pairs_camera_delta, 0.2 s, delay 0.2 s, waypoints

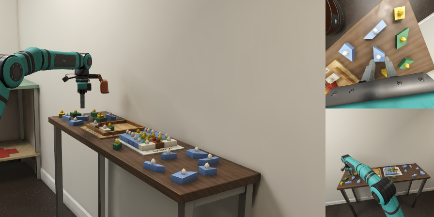R -409 -16 1920, -3 98 19, -21 -19 96, 28. Camera 437, 3 -98 -19

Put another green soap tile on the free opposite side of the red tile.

position x=-41 y=-5 z=+59 rotation rx=-0.6 ry=+16.4 rz=+3.2
